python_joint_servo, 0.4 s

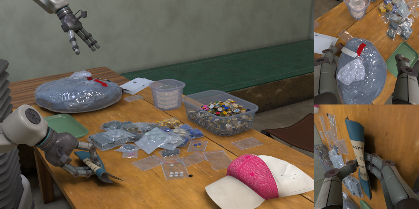R joints 5 52 -45 122 -23 -41 -118, 481 -192 30, 63 22 -74, -70 -24 -67, 0, tips 0 -19 144, 12 -2 145, -12 -3 145. L joints 64 119 -79 126 -52 22 -138, 474 425 240, 45 -32 -84, -44 -89 10, 126, tips 0 76 145, 12 -74 147, -12 -74 147. Torso joints 45. Camera 549 -1233 590, 11 93 -34, 99 -13 -4
right.servo_j([0.082, 0.902, -0.790, 2.136, -0.406, -0.721, -2.063])
right.gripper.move(0.000)
right.move_thumb(0.000, -0.019, 0.144)
right.move_index(0.012, -0.002, 0.145)
right.move_middle(-0.012, -0.003, 0.145)
left.servo_j([1.124, 2.082, -1.377, 2.201, -0.902, 0.384, -2.416])
left.gripper.move(0.126)
left.move_thumb(0.000, 0.076, 0.145)
left.move_index(0.012, -0.074, 0.147)
left.move_middle(-0.012, -0.074, 0.147)
torso.move(0.045)

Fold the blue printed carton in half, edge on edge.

right.servo_j([-0.114, 0.735, -0.578, 1.972, -0.891, -0.418, -1.805])
right.move_thumb(0.000, -0.015, 0.143)
right.move_index(0.012, 0.010, 0.146)
right.move_middle(-0.012, 0.010, 0.145)
left.servo_j([1.123, 2.081, -1.375, 2.200, -0.903, 0.384, -2.414])
left.move_thumb(0.000, 0.075, 0.146)
left.move_middle(-0.012, -0.075, 0.147)
